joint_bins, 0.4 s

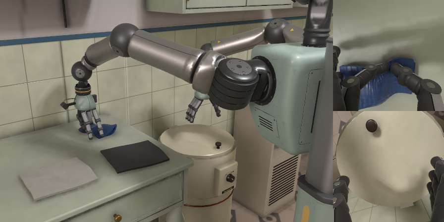R joints 107 -7 -128 60 -62 33 70, 623 20 851, 0 0 -100, 0 100 0, 126, tips 0 -75 145, 23 74 147, 0 74 147, -23 74 147. L joints -66 141 25 54 -57 42 -54, 621 555 871, 1 1 -100, 94 33 2, 2, tips 0 12 143, 23 -81 144, 0 -7 143, -23 -84 143. Torso joints 650. Camera -634 701 1393, 87 -34 -34, -37 -93 0

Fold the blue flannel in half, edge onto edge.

128 128 128 129 128 128 128 255 128 128 128 128 128 128 128 128 128 128 128 128 139 130 121 127 122 136 123 75 128 145 131 128 112 118 128 109 131 128 117 120 128
